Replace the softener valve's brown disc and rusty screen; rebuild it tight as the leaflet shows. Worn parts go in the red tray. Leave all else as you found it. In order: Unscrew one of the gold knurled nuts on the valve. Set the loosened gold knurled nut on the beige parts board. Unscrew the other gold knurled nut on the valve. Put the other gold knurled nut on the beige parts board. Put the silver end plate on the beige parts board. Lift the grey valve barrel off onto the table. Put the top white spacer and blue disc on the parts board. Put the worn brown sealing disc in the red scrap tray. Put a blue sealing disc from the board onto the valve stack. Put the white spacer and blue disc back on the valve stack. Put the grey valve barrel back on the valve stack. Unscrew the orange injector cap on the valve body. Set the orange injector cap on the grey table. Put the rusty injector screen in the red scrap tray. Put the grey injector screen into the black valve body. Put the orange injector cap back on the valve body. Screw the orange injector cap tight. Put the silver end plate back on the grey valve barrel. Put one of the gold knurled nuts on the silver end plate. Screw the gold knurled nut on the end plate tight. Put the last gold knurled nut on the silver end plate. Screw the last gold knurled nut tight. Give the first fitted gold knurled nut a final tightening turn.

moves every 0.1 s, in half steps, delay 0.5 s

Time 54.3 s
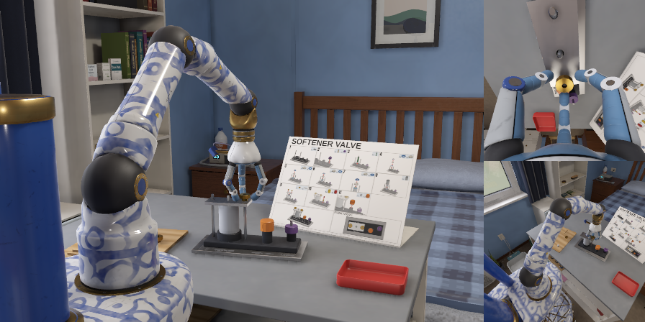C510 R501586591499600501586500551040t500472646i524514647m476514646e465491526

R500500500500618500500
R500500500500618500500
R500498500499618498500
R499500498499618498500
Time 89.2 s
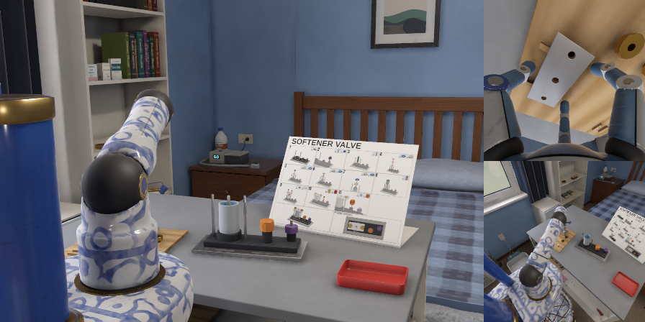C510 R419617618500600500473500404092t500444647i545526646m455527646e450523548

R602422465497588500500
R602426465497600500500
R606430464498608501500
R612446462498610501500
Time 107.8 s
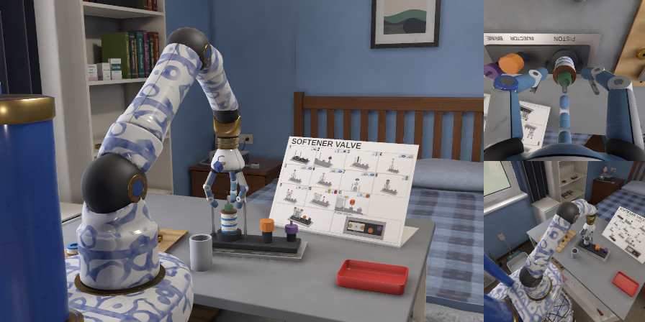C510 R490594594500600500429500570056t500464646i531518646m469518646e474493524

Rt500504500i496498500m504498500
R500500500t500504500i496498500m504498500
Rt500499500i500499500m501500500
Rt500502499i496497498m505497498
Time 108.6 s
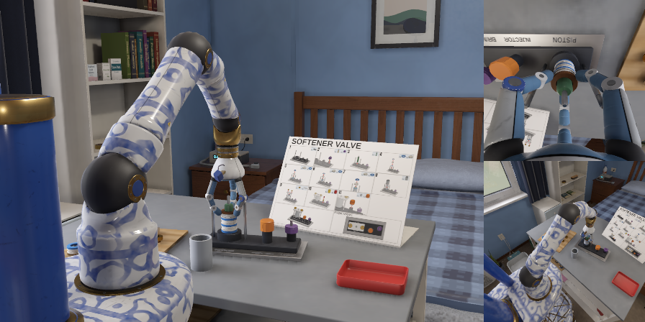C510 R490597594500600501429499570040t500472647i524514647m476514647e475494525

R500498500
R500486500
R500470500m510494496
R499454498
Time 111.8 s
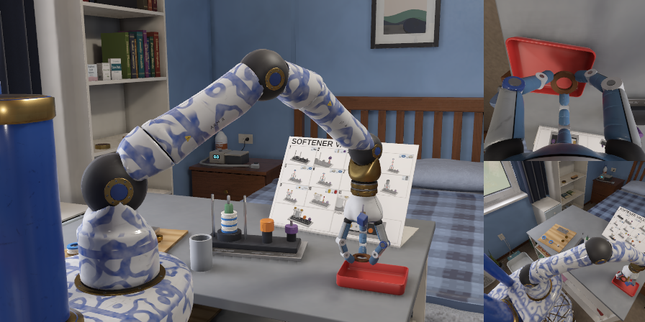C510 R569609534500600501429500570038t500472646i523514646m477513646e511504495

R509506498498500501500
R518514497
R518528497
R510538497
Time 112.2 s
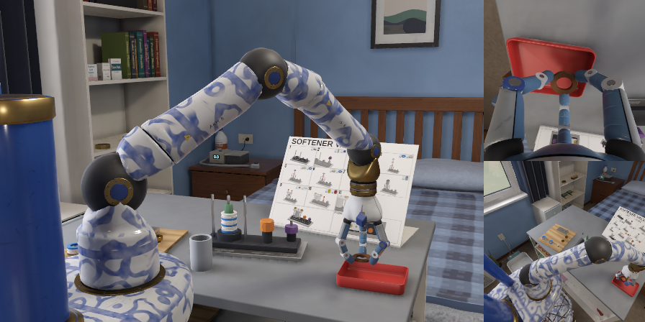C510 R569609534501600501430500571038t500472646i524513646m477513646e511504495

R506540498
R502534499
R500522500
R497514500
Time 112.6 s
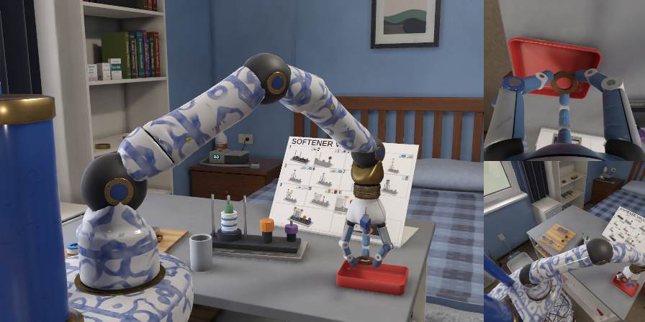C510 R571611534500600500429500571038t500472646i524513646m478513646e512506496

R500506500
hold
R500500500
Ri489495496m509494496
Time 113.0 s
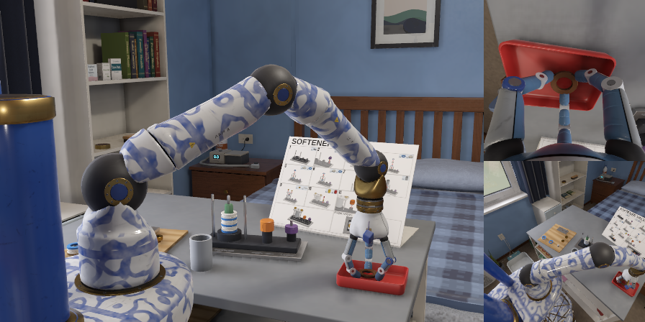C510 R572620533500600500430500571038t500472646i524513646m478513646e515512497

Rt500506498i492496498m507495498
R500500500500498500500t500502499i497499499m502498499
Rt500499500i501500500m500501500
R500500500500498500500t500499500i501500500m499501500
Rt500498500i502501500m499501500
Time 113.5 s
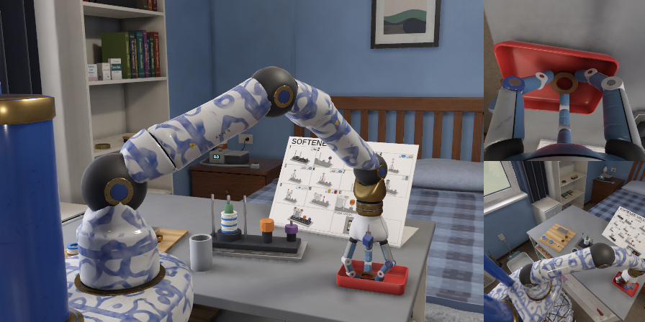C510 R572621533501600500430500571038t500472646i524513646m478513646e516513497

Rt500498500i502501500m498501500
R500498500t500494500i505503500m494504500
R500484500t500491500i511506500m488507500
R497466500500502500500i509505500m490506500
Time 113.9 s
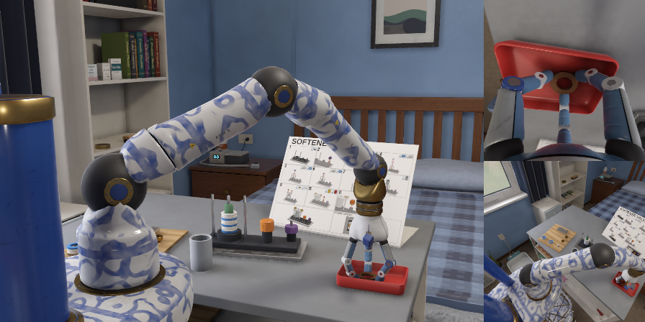C510 R572621533500600500429500570041t500471646i525514646m476514646e516513497

R485452504t500495500i505504500
R466448508500500500500m498501500
R432454517500498500500
R399462527500496500500
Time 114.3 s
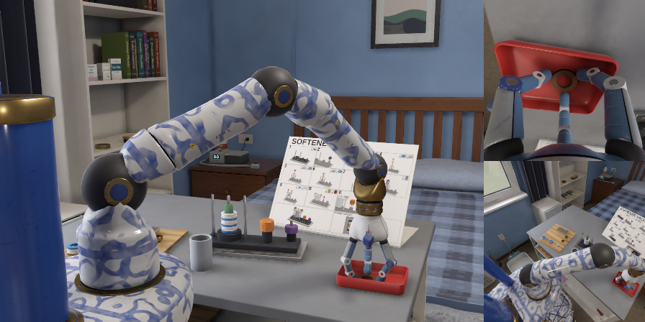C510 R572620533500600500429500570048t500467646i528515646m473515646e516513497

R379472532500496500500
R370478534500494503500
R370480534500492503500
R368480535500490503500
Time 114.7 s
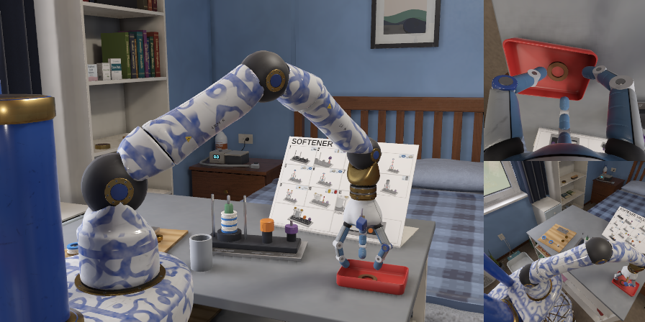C510 R565609535501600500429500570064t500460646i534520646m465520646e509502496

R367480534498488501500
R367480534498488501500
R368480535500486503500
R368482535500484503500
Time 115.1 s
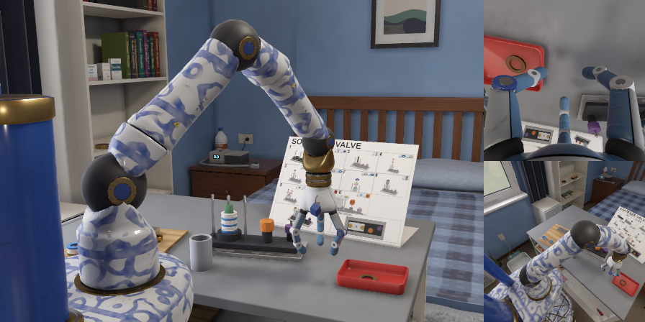C510 R538604542502600501426501567064t500460646i534520646m465520646e495488498

R367486534500484503500
R367488534500482503500
R368492535500480503500
R366498535498480501500
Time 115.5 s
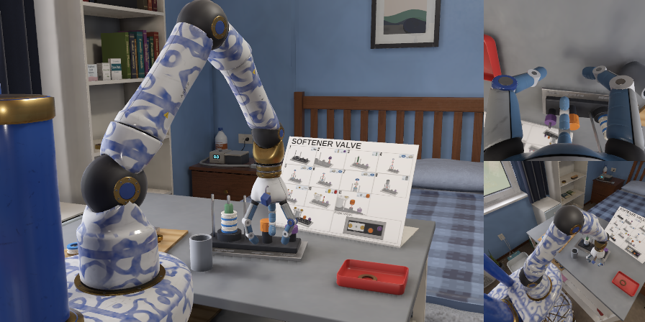C510 R510600550502600501420501560064t500460646i534520646m465520646e480480500

R366502535498482501500
R367506534501484502500
R370514534501486502500
R370522534500486503500
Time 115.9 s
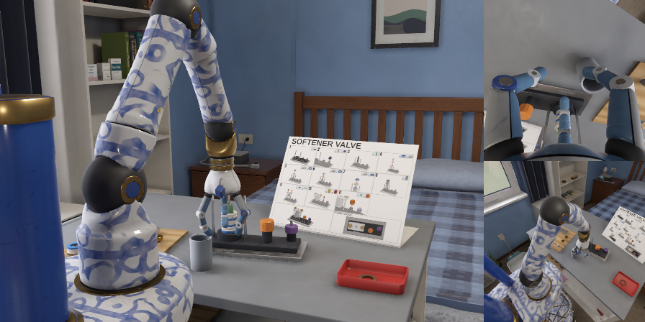C510 R481598557501600501413501549064t500460646i534520646m465520646e468476502

R372532533500488503500
R376538532501488502500
R383540529501490502500
R392538527501492502500
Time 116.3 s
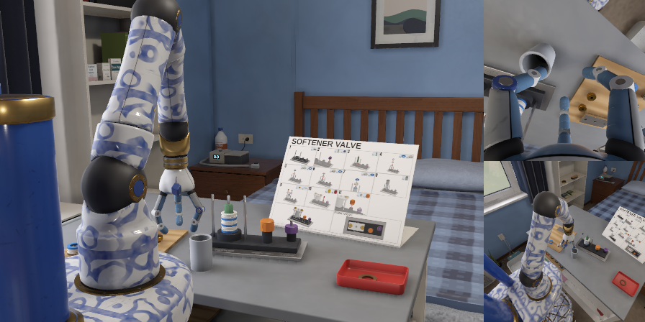C510 R453599565501600501407501538064t500460646i534520646m465520646e459477509

R410532524501494502500
R428526518
R451518512501498502500
R469512506501498502500
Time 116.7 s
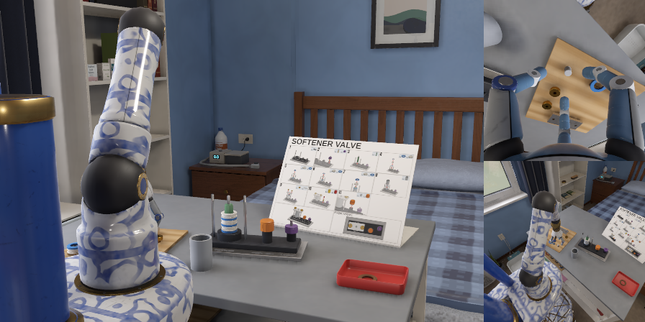C510 R426607571501600500405501530064t500460646i534520646m465520646e449484522

R487504503
hold
hold
hold
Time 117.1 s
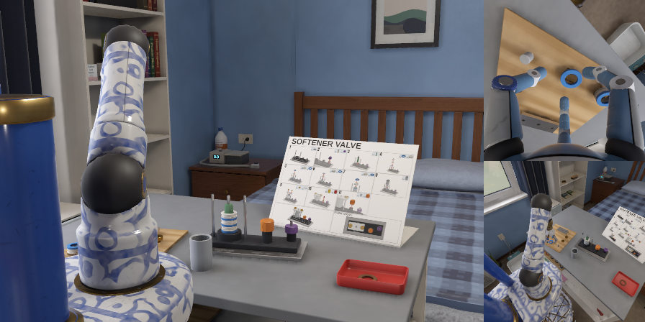C510 R411612575500600500404501527064t500460646i534520646m465520646e441490528

R501514502t500502500i498499500m502499500
R501528502t500504500i496498500m504498500
R500530503t500504500
R500522500t500504500i496498500m504498500
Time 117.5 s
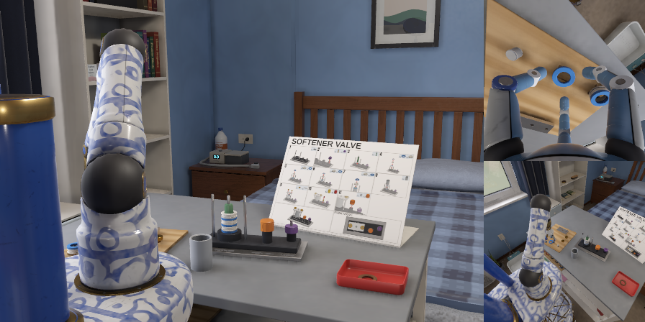C510 R408613576500600500404500526064t500460646i534520646m465520646e439492529

R500512500t500504500i497497500m504498500
Rt500504500i497497500m504498500
R500500500t500504500i497498500m503498500
Rt500504500i496498500m503498500
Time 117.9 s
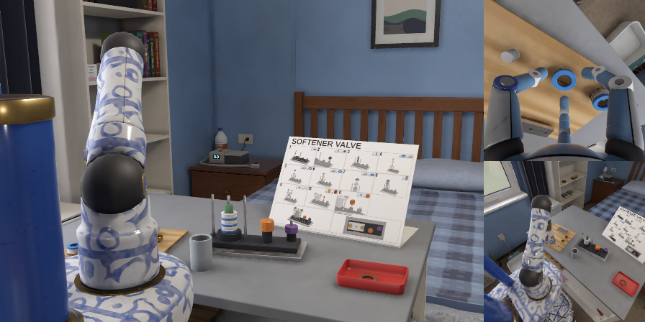C510 R408617576500600500404500526059t500463646i532519646m467519646e439493531

Rt500504500m503498500
R500500500t500504500i496498500m503498500
Rt500504500i497498500m503498500
Rt500504500i497498500m503498500
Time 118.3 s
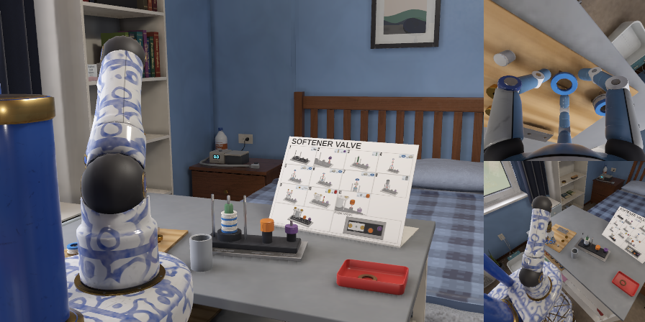C510 R408619576500600500404500526049t500468646i528516646m472517646e438495532

Rt500499500i499500500m499500500
Rt500502499i496498499m504498499
R502498499t500506498i492496497m508495497
R503484500t500509497i489494496m512493496
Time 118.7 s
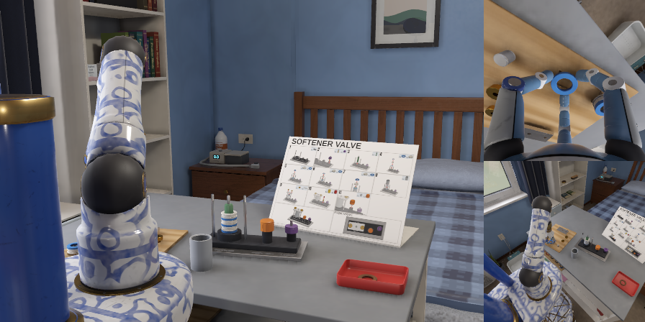C510 R408619576500600500404500526041t500473646i524514646m475515646e438495532

R510466503i490494496
R535446506502502499500m510494496
R564434511500506500500
R590428519500510500500
R608430526500514500500
R615432525500518500500
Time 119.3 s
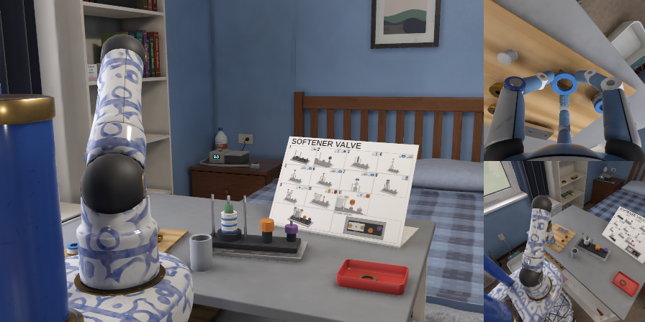C510 R409616577500600501404500526038t500474646i523513646m476514646e439493531

R617434524500522500500
R617434524499526498500
R616434527499528498500
R618438526500528500500
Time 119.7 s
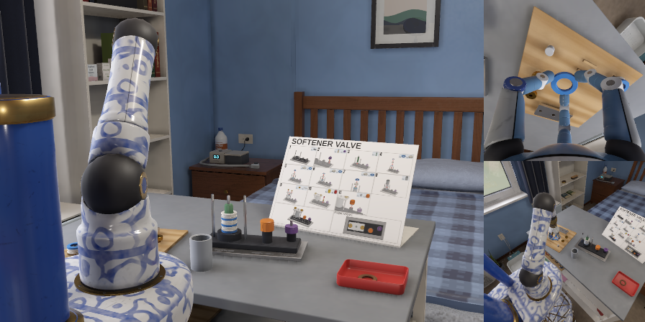C510 R427601580500600501406499533038t500474646i523513646m476514646e450485523

R621448526500528500500
R618470526499526498500
R612494525499522498500
R596508520500516500500
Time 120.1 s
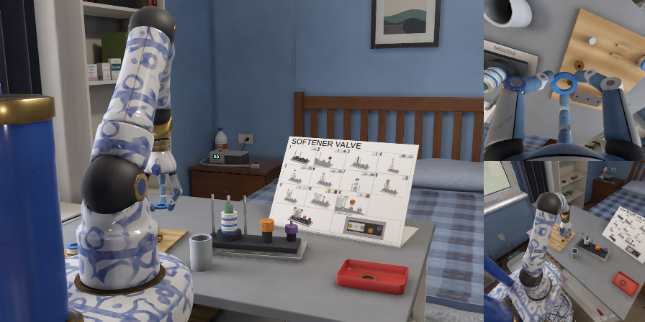C510 R449588585500600501412500547038t500473646i523513646m476514646e457482517

R577512514500512500500
R551510511502508499500
R532506508502506499500
R515502503
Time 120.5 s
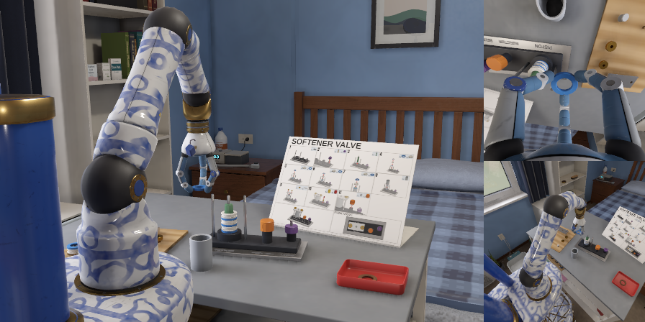C510 R477580591500600501424500565038t500474646i523513646m476514646e467484517

hold
hold
hold
R498514501499500498500
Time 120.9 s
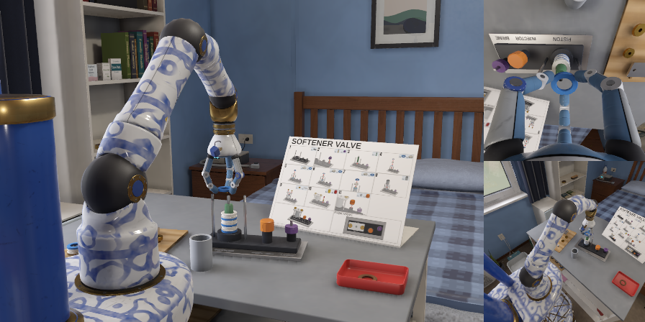C510 R490582593500600501429499570038t500473646i523513646m476514646e473488520

R498528501
R498538501
R500542500
R500538500
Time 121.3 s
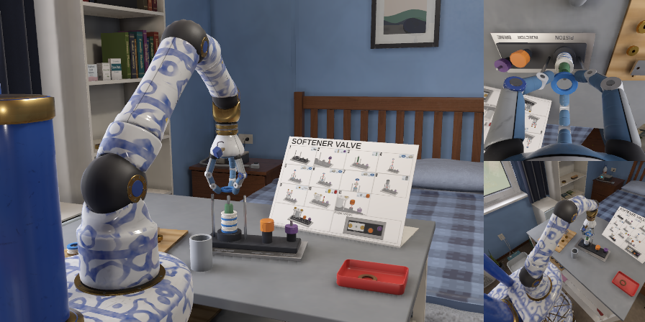C510 R490582593500600501429499571038t500474646i523513646m476514646e473489520

R500530500
R500524500
R500522500
R500520500
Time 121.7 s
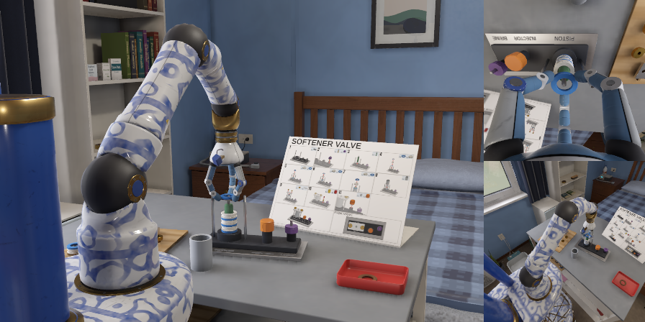C510 R490589594500600500429500571038t500473646i523513646m476514646e474491522

R500516500
hold
R500502500
hold
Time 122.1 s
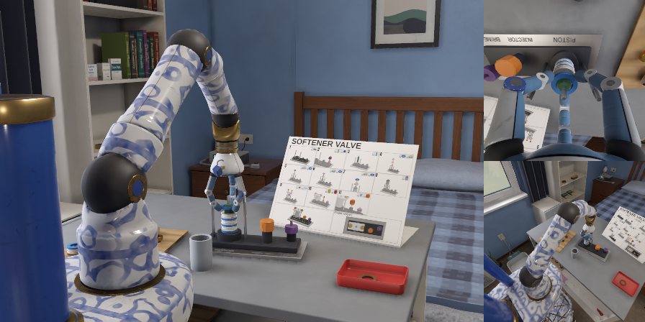C510 R490595594501600500429500571038t500473646i523513646m476514646e474493524

hold
Rt500506498i493495497m507495497
R500500500500498500500t500502499i498498499m502498499
Rt500499500i501500500m499500500
Rt500499500i501501500m499501500
Rt500498500i502501500m499501500
R500496500t500498500i502501500m498501500
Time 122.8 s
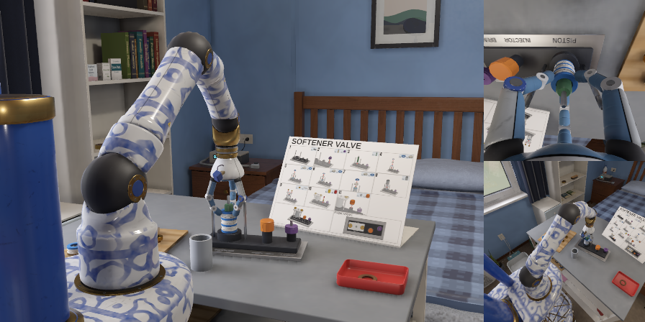C510 R490597594501600501429500571038t500474646i523513646m476514646e475494525

R500484500t500494500i505503500m495503500
R502468499500502500500t500490500i509505500m491505500
R500452497t500491500i508505500m493504500
R497440500m495503500
R492438499
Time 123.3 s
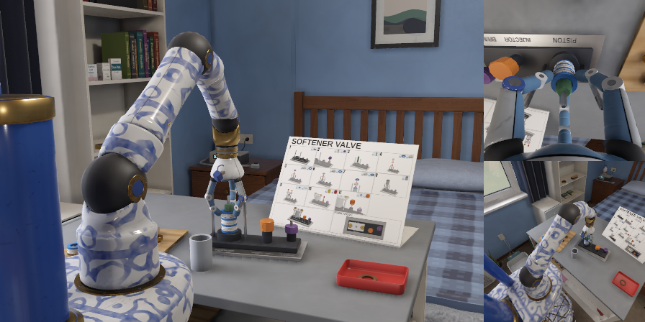C510 R490597594501600500429500570042t500471646i525514646m474515646e475494525

R480444497
R445460494500496500500
R409478489500494500500
R381496486500492500500
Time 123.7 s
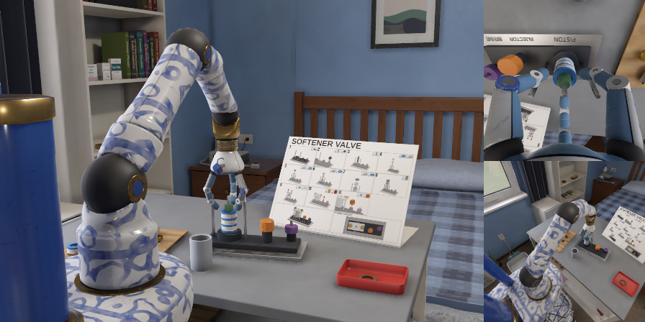C510 R490591594501600501429500571059t500463646i532518646m468519646e474492523

R371510486498488501500
R371524486498484501500
R371538486498482501500
R372546484500480500500
